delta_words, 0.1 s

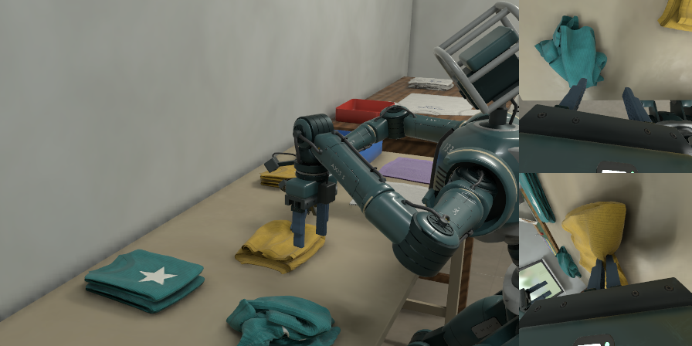R 97 645 1565, -32 64 -70, 28 77 57, 5. L 102 498 1175, 0 100 0, 63 0 78, 66. Base. Camera 676, 0 30 95, 100 0 0

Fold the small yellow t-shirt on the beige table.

R up 7 near 1 tipaway 1 open 1 B500500500
